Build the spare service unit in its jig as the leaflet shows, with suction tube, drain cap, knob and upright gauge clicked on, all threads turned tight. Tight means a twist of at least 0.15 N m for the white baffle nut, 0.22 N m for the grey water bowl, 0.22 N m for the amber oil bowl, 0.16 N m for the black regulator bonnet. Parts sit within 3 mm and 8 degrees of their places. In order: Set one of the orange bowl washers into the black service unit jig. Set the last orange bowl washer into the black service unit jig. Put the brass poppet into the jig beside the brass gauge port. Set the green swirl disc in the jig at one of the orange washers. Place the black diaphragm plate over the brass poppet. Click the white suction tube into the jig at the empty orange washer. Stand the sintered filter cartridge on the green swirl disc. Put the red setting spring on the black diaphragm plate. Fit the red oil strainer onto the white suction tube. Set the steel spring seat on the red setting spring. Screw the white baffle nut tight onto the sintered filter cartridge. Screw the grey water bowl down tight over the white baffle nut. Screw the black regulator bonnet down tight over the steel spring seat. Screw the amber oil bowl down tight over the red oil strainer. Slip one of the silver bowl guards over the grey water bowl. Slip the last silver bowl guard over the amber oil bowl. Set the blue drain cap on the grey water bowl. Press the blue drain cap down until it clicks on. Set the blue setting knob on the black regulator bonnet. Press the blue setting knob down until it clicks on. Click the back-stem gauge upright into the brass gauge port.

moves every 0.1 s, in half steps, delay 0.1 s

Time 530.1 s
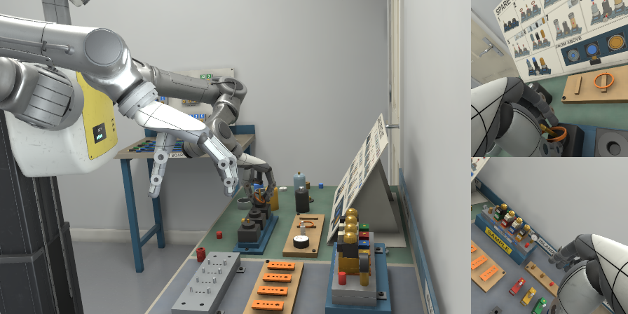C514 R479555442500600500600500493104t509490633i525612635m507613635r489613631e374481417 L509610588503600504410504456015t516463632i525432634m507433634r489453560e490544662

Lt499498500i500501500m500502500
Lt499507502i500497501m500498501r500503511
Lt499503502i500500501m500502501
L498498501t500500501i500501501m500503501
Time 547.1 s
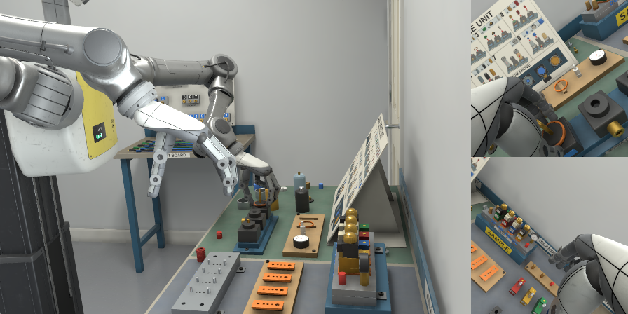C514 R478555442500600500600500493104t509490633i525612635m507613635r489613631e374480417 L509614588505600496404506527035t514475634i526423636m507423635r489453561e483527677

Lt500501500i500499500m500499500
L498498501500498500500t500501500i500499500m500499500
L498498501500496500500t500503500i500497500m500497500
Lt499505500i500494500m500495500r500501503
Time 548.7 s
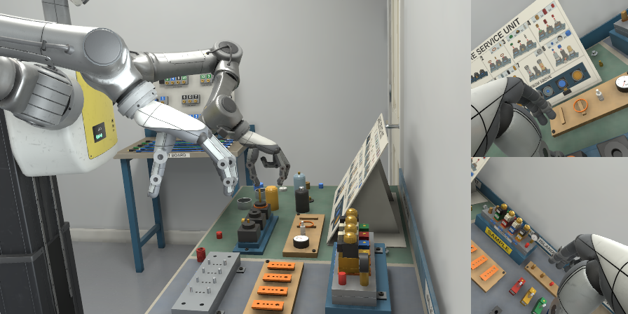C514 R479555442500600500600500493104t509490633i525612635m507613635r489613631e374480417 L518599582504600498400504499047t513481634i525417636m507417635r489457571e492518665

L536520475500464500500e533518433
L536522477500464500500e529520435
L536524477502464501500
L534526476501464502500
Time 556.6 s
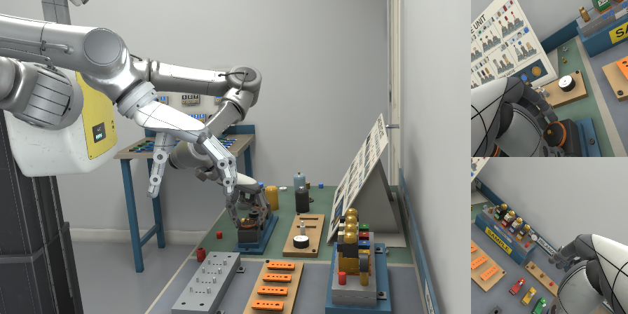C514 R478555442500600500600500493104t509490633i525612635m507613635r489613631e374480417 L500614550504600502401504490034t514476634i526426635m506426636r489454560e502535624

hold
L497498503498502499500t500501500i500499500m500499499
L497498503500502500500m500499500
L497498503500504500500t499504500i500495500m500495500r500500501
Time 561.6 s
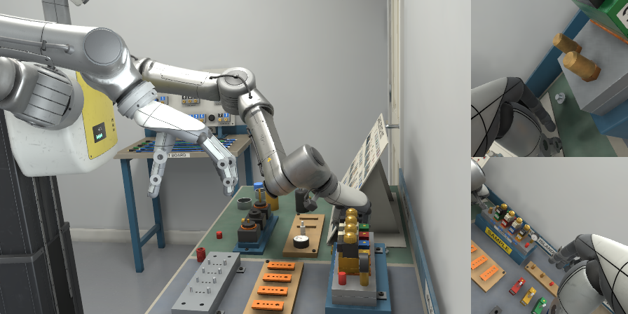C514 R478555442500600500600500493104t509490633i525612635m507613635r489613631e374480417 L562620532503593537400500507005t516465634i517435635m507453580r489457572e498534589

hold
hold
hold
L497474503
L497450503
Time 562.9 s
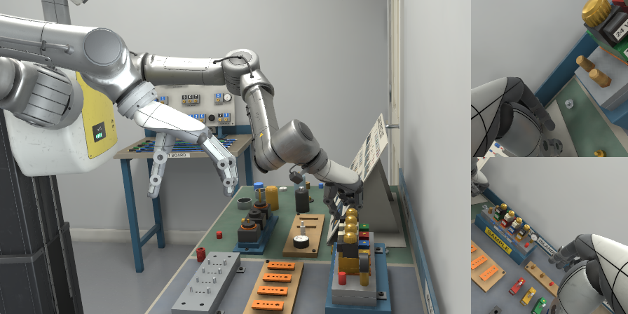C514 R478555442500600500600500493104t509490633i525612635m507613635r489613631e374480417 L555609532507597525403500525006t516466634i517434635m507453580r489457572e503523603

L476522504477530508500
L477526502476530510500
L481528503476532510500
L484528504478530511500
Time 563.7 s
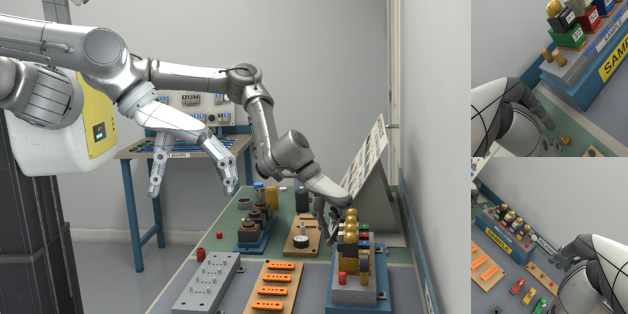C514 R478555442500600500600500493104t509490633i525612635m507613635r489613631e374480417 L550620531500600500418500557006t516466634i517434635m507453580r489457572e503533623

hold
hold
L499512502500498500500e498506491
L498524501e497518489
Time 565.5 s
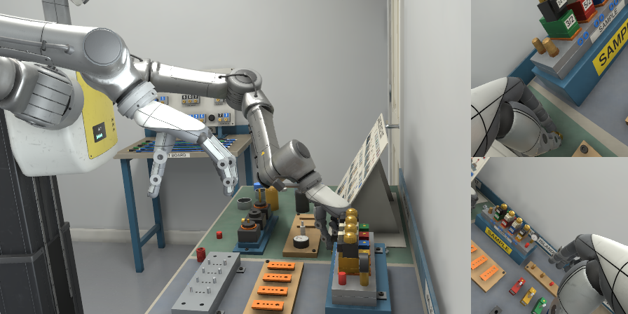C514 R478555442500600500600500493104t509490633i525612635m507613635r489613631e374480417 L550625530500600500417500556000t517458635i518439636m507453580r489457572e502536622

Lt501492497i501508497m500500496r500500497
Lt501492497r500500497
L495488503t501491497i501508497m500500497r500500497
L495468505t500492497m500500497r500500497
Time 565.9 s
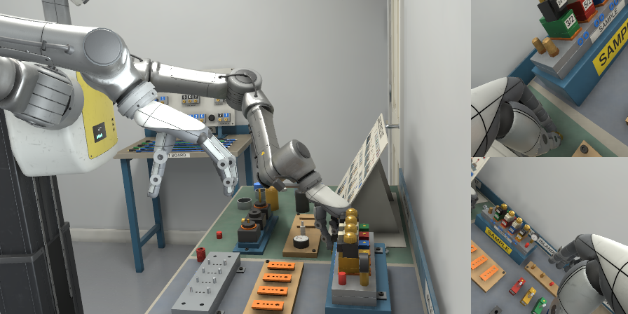C514 R478555442500600500600500493104t509490633i525612635m507613635r489613631e374480417 L550625531500600500417500556000t517458634i517440635m507453577r489457569e502536622

L484450514500508500500t500492497m500500497r500500497
L464438532500520500500t500492497m500500497r500500497
L445440549500530500500m500500497r500499497e500436566
L431450562500534500500e493436577
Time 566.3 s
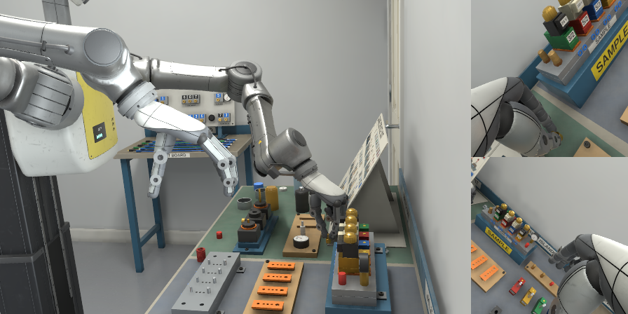C514 R478555442500600500600500493104t509490633i525612635m507613635r489613631e374480417 L545614535501600500423500564000t517458634i517440635m507453573r489456565e503526632

L423462568499534502500m500500497r500499497
L418472569499534504500
L416480570501536502500m500500497r500499498
L416482570501536502500
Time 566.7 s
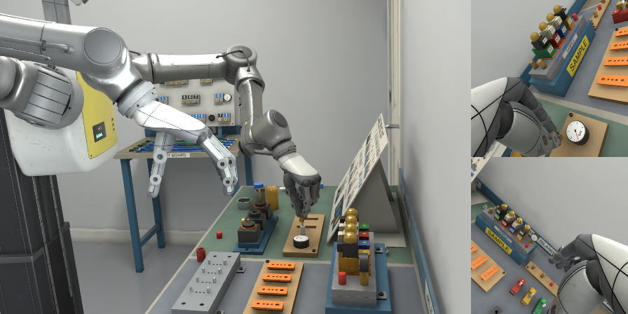C514 R478555442500600500600500493104t509490633i525612635m507613635r489613631e374480417 L529607548501600500441501581000t517458634i517440635m507452570r489455561e499517650

L416484570501536502500m500499498r500498499
L418486571499534502500
L424490564499530502500
L435496554501526502500
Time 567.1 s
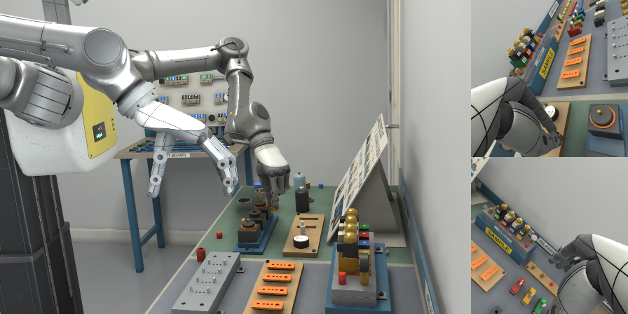C514 R478555442500600500600500493104t509490633i525612635m507613635r489613631e374480417 L512604562501600500462501593000t517458634i517440635m507451568r489453560e492511665

L454506539501518502500
L475518522e495496509
L489520509e502504499
L497510503501502502500e503504497
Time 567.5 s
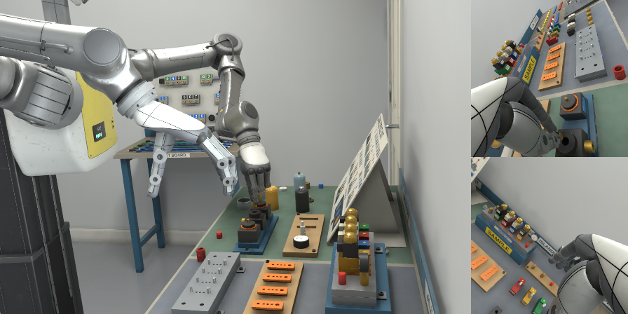C514 R478555442500600500600500493104t509490633i525612635m507613635r489613631e374480417 L504606569501600500472500596000t517458634i517440635m507451568r489453560e490510668

Le502504494
hold
hold
L499500504496500501500
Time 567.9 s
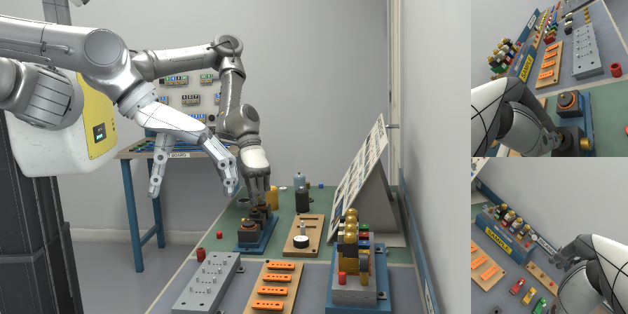C514 R478555442500600500600500493104t509490633i525612635m507613635r489613631e374481417 L504607569500600500473499596000t517458634i517440635m507451568r489453560e490510668

L499504504493500502500
L499504504
L499504504498500499500
L498508501498500499500
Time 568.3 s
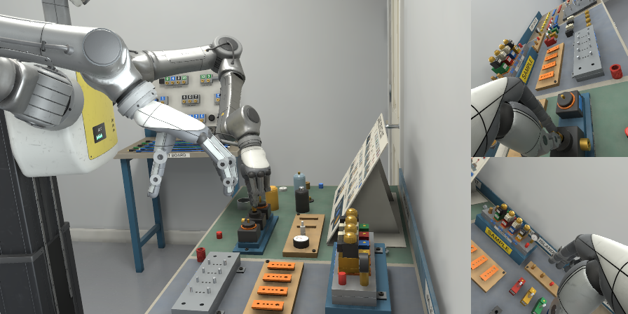C514 R478555442500600500600500493104t509490633i525612635m507613635r489613631e374481417 L505608569499600497473502596000t517458634i517440635m507451568r489453560e489513670

L498510501
L498508501
L498504501
L498506501
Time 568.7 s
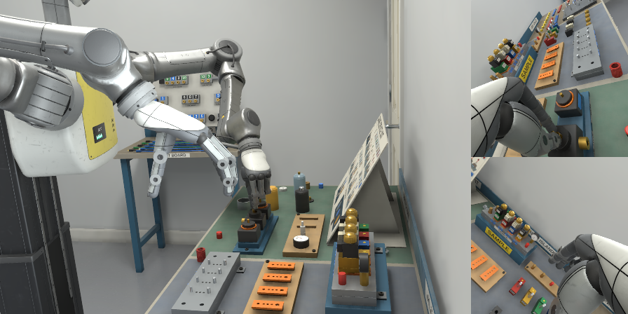C514 R478555442500600500600500493104t509490633i525612635m507613635r489613631e374481417 L505609569499600497473503596000t517458634i517440635m507451568r489453560e489515670

L499506502e504502495
Le504498495
L497500503
hold
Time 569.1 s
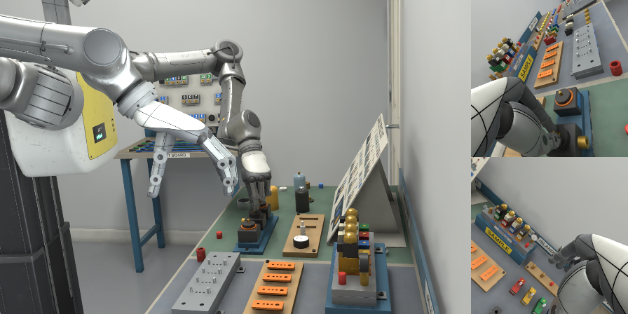C514 R478555442500600500600500493104t509490633i525612635m507613635r489613631e374481417 L505610569499600497473503596000t517458634i517440635m507451568r489453560e489515670

hold
L498498501500498500500t500494498i501506498
Lt500498499i500502499
L499498504500498500500t500501500i500499500
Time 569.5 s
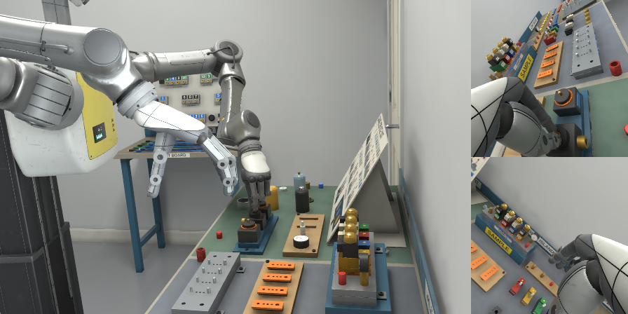C514 R478555442500600500600500493104t509490633i525612635m507613635r489613631e374481417 L504610569499600497472503596000t517458634i517440635m507451568r489453560e489516670

L499498504500496500500
Li500499500
L498496501498498499500t500501500i500499500
L498496501498498499500t499503500i499497500
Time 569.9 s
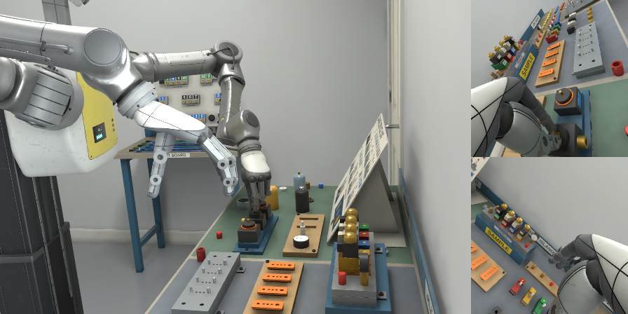C514 R478555442500600500600500493104t509490633i525612635m507613635r489613631e374481417 L505610569499600497470503596000t517459634i517438635m507451568r489453560e488516671

L498498501500496500500
Lt500503500m500501503r500501503
L498496501501498498500t500502500m500500505r500503506
L498486501t500502500i500499500m500501508r500503507
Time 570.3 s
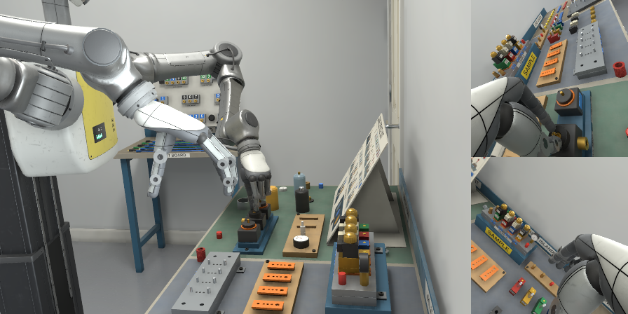C514 R478555442500600500600500493104t509490633i525612635m507613635r489613631e374481417 L505610569499600497468503595003t516463634i517435635m507452570r489455563e488517671

L498476501i500499500r500502507
L498480501m500499504
Lm500500502r500500503
Lm500500502
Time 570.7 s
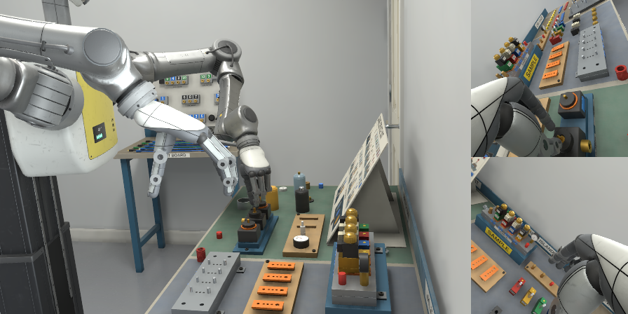C514 R478555442500600500600500493104t509490633i525612635m507613635r489613631e374481417 L504607569500600497468503595005t516464634i517434635m507452576r489457570e488514671

Lm500500502r500500501
Lm500500502
Lt499505502i499493502
Lt497519503i499478503m500501501
Lt494534501i499464500
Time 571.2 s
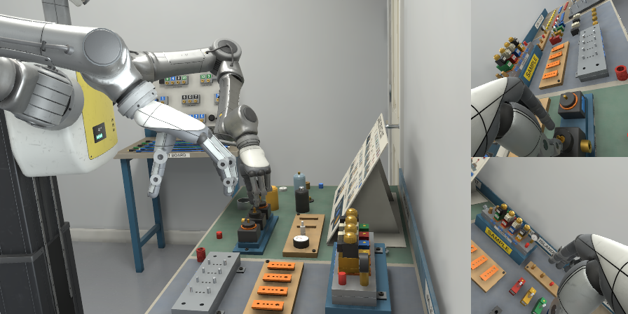C514 R478555442500600500600500493104t509490633i525612635m507613635r489613631e374481417 L504607569500600497468503595024t514476637i516419638m507453580r489457571e488514671

Lt494538498i500463497
Lt496528496
hold
hold
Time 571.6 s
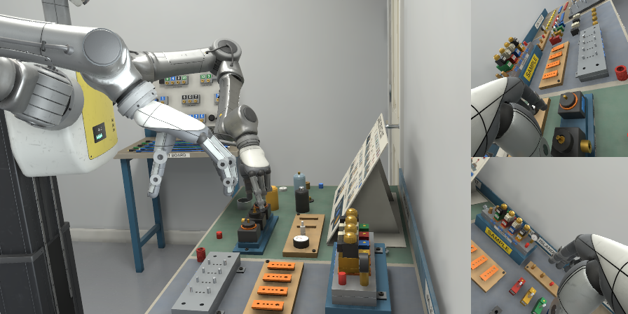C514 R478555442500600500600500493104t509490633i525612635m507613635r489613631e374481417 L504607569499600497468503595071t509509633i516390635m507453580r489457571e488514671

hold
L502476509499496502500t500499500i500501500
L509454519499490502500t501495501i500505501
L526444542500482500500t501492501i500507500
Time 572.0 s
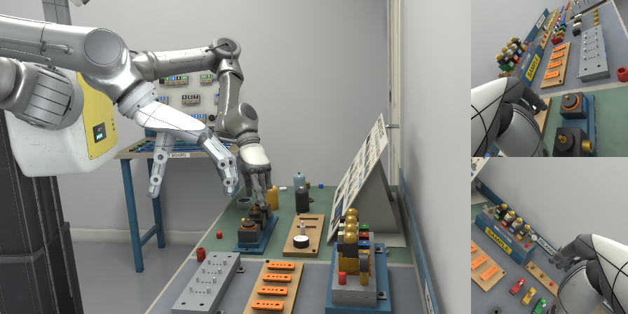C514 R479555442500600500600500493104t509490633i525612635m507613635r489613631e374481417 L506602571499600497465503594068t509508633i516395636m507453580r489457571e487510673

L541450568499472502500t502490500i500506499
L551464585499468504500t502490500i500505499
L558480591499468502500t502490499i500506499e457470542
L561494594499466502500t502490496i500508496e460482539
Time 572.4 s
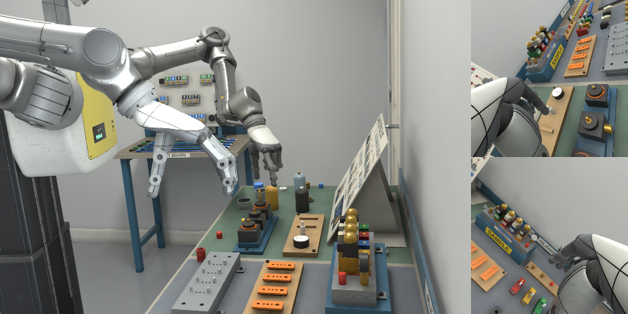C514 R478555442500600500600500493104t509490633i525612635m507613635r489613631e374481417 L518594589498600495443503582048t511493633i516405635m507453580r489457571e477502683

L563502594499466502500t502490492i500510492e463492535
L561506594499466502500t503490490i500509490e469500529
L559508593499466502500t502490492i500509492
L559510593499468502500t502492496i500504496
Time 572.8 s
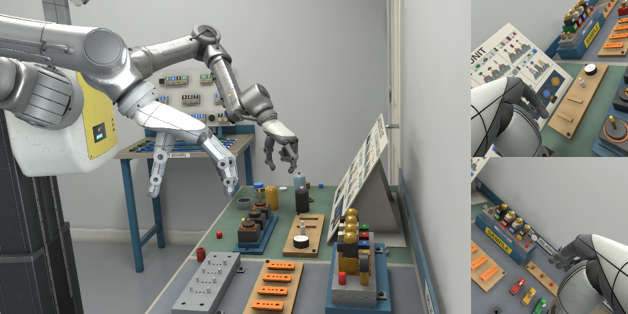C514 R478555442500600500600500493104t509490633i525612635m507613635r489613631e374480417 L529596606497600494426502568030t514481623i516417625m507453580r489457571e470501690

L559510593499468502500t500500499i500504499
L561510592500466500500i501504500
L561512592500466500500t500502500
L562512590498466499500t500498500
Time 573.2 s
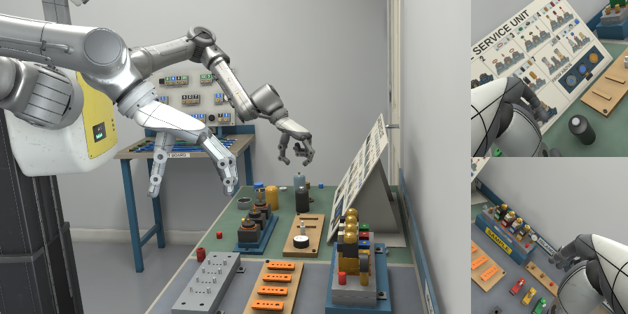C514 R478555442500600500600500493104t509490633i525612635m507613635r489613631e374481417 L543598626497600492412501548028t514481622i517422624m507453580r489457571e466502693

L564512589498466499500t501496500
L567514585500466500500t501496500e515510490
L573514581500466500500t500500499i500501500
L579516574498468499500t500499500i499500500
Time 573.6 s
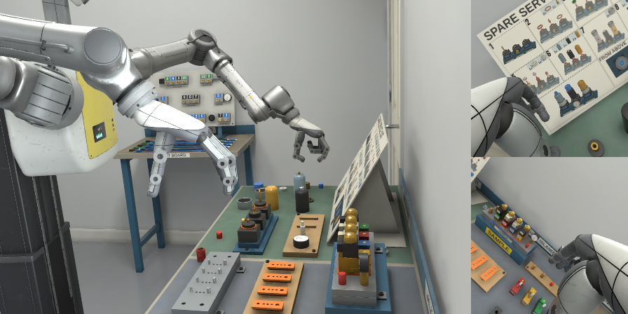C514 R478555442500600500600500493104t509490633i525612635m507613635r489613631e374480417 L558602644498599490403501525023t515477622i517422624m507453580r489457571e468504692

L581520568498468499500t500499500
L587524551500466500500
L595530533500466500500
L596540506498466499500
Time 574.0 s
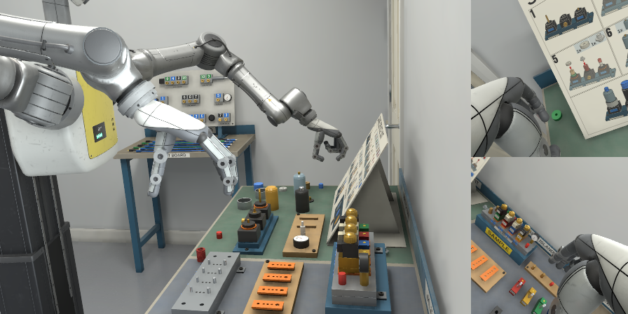C514 R478555442500600500600500493104t509490633i525612635m507613635r489613631e374480417 L577607656500599487400500501023t515477622i517422624m507453580r489457571e478510683

L591550488499466498500e569568417
L572562481501468498500e558578421
L552568484501472498500
L528562489501480498500
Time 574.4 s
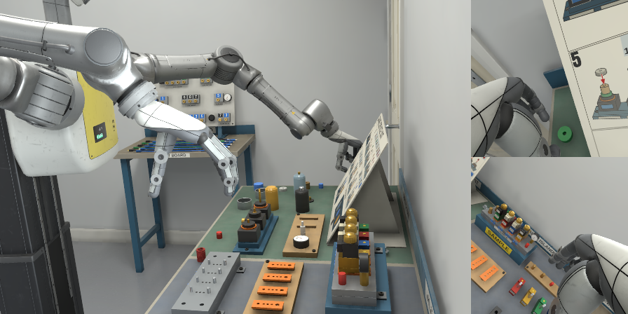C514 R479555442500600500600500493104t509490633i525612635m507613635r489613631e374481417 L593620654502599486402499478023t515476622i517422624m507453580r489457571e490525668

L510546494501488498500
L501526498
hold
hold
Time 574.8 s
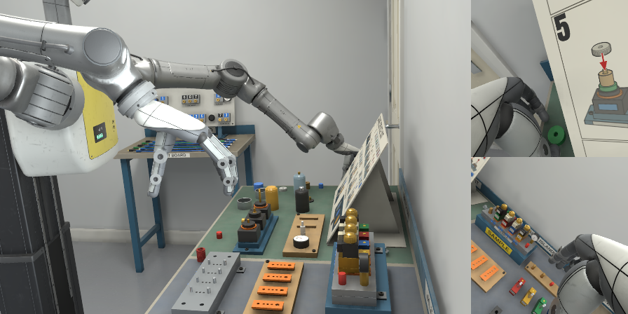C514 R478555442500600500600500493104t509490633i525612635m507613635r489613631e374481417 L594626653504599486404500473023t515476622i517422624m507453580r489457571e491531664

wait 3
L496498499
hold
L496498499
hold
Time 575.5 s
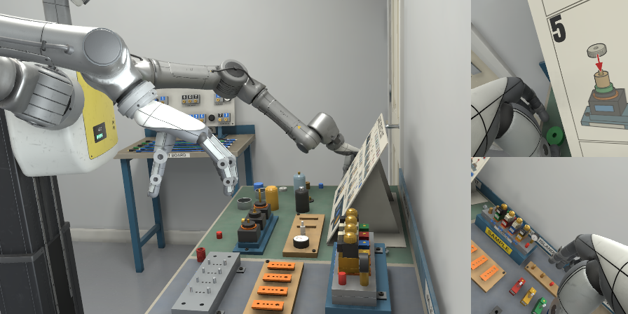C514 R478555442500600500600500493104t509490633i525612635m507613635r489613631e374481417 L595626653504599486404500473023t515476622i517422624m507453580r489457571e491532664

hold
L498510499
L500522500
L500526500
L498520499
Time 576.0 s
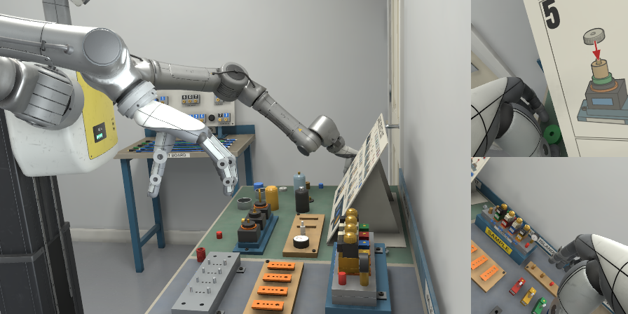C514 R478555442500600500600500493104t509490633i525612635m507613635r489613631e374481417 L595630652503599486404500473023t515476622i517422624m507453580r489457571e492535662

L498508501
hold
Li500499500
hold
Lt500499500i500501500
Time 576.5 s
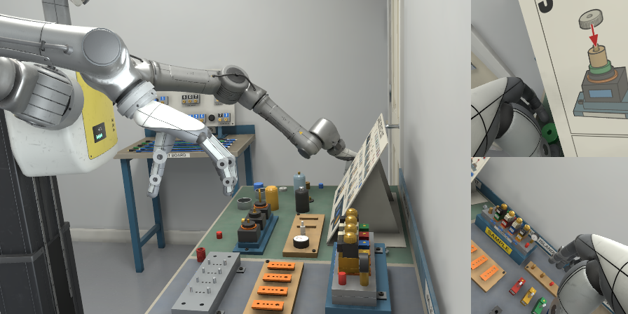C514 R478555442500600500600500493104t509490633i525612635m507613635r489613631e374481417 L595631653504599486404500473022t515476622i517423623m507453580r489457571e492536661

Lt501495500i501504500
hold
Li501504500
Lt501496501i500504501
Lt501496501
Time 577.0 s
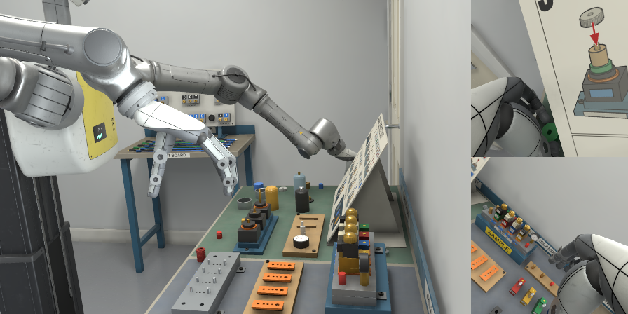C514 R478555442500600500600500493104t509490633i525612635m507613635r489613631e374481417 L595631653504599486404500473015t516472622i518427623m507453580r489457571e492536661

Lt501496501i500504501
Lt500499500i500501500
Lt500497498i500504498m500500499r500500499
Lt500494498i501507497m500500496r500500497
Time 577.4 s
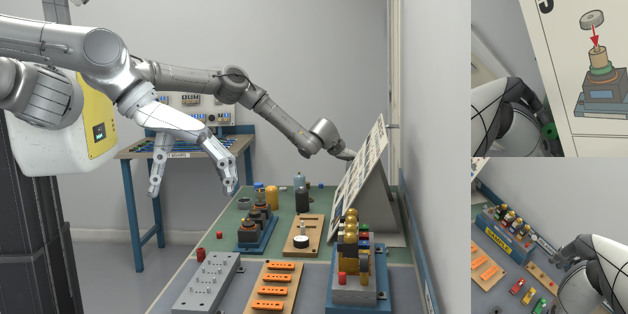C514 R478555442500600500600500493104t509490633i525612635m507613635r489613631e374481417 L595631653504599486404500473012t516470623i518429624m507453580r489457571e492536661

L494498498t500493498
L494478500t500493498i501507498m500500497r500500497
L493454502500504500500t500493498m500500497r500500497e501460513
L482426505500514500500t500493498m500500497r500500497e493432531
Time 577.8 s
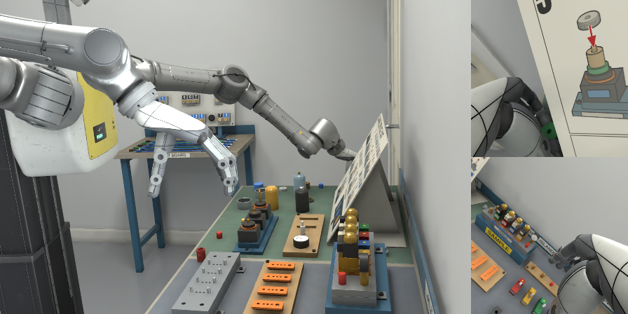C514 R479555442500600500600500493104t509490633i525612635m507613635r489613631e374481417 L595628653504599486404500473011t517469622i518430623m507453575r489457568e491532664

L467408507500526500500t500494499m500500497r500500497e481408545
L442412515500534500500t500494499i501505498m500500497r500499497
L418428517500536500500t500493499i501506498m500500497r500499497
L399452511498536501500t500493498i501507498m500500497r500499497
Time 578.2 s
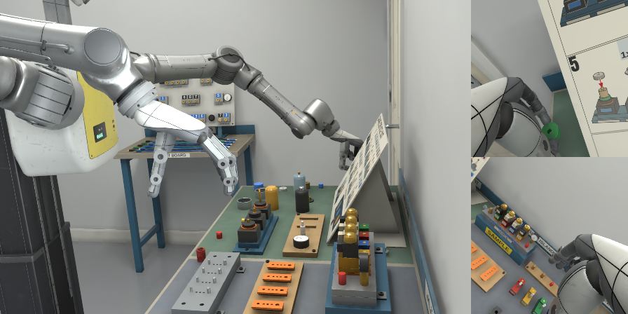C514 R478555442500600500600500493104t509490633i525612635m507613635r489613631e374480417 L587611655502599487400501492011t517469622i518430623m507453571r489456563e484514677

L390470498498536501500t500493498m500499498r500499498
L391482474498536501500t500493498m500499498
L396486450499538504500t500493498m500499499r500498499
L403488431499538504500t500493498m500499499
